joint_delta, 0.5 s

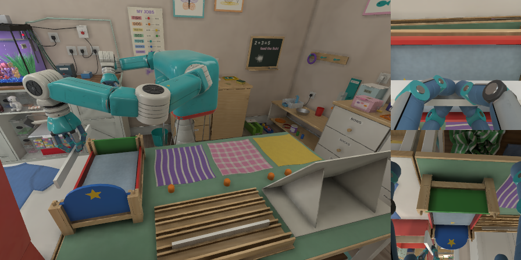R joints 75 39 -52 115 -96 74 140, 397 7 225, 7 55 -83, -62 67 40, 126, tips 0 -73 123, 72 0 123, 0 72 123, -72 0 123. L joints 74 60 -54 78 -92 103 -25, 534 352 192, -6 1 -100, 53 -85 -4, 7, tips 0 8 122, 10 0 123, 0 -12 122, -12 0 122. Torso joints 394. Base. Camera 386 953 546, -38 -78 -50, -91 42 3

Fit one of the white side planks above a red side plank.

R500500500500501500500500 L480472484468473461483493t500477483i465500467m499535469r536500467
